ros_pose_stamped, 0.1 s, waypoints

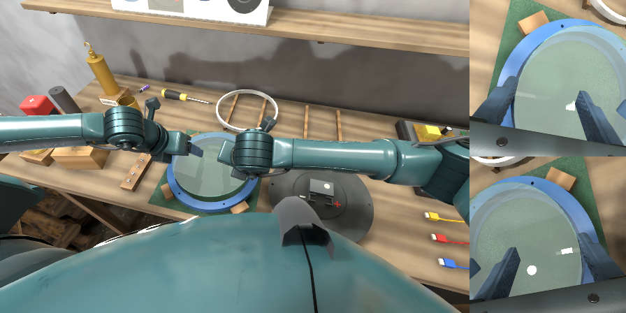R 412 82 68, 47 20 -86, -2 -97 -24, 72. L 412 232 68, 46 -21 -86, 0 -97 23, 72. Base. Head 14 53. Camera 101 18 517, 58 15 -80, 24 -97 0
right_pose: {position: {x: 0.4119, y: 0.0817, z: 0.0681}, orientation: {x: -0.964, y: 0.038, z: -0.237, w: 0.115}}
right_gripper: {position: 0.0718}
left_pose: {position: {x: 0.4119, y: 0.2321, z: 0.0678}, orientation: {x: 0.964, y: 0.027, z: 0.238, w: 0.114}}
left_gripper: {position: 0.0718}
base: {forward: 0.0000, left: 0.0000, turn_left: 0.000}
head: {pan: 0.244, tilt: 0.925}

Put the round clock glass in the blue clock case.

right_pose: {position: {x: 0.4098, y: 0.0860, z: 0.0631}, orientation: {x: -0.963, y: 0.027, z: -0.236, w: 0.128}}
right_gripper: {position: 0.0696}
left_pose: {position: {x: 0.4102, y: 0.2268, z: 0.0627}, orientation: {x: 0.963, y: 0.023, z: 0.238, w: 0.126}}
left_gripper: {position: 0.0695}
base: {forward: -0.0004, left: 0.0000, turn_left: 0.000}
